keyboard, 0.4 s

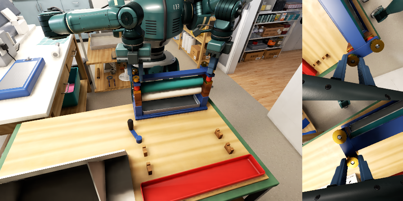R -58 328 505, 0 100 0, 100 0 -1, 25. L 238 327 563, 1 100 0, 57 0 82, 24. Base. Camera 548, 0 66 75, 100 1 0

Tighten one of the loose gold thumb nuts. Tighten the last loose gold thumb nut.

R> e51 x13 L> a1 e49 x12
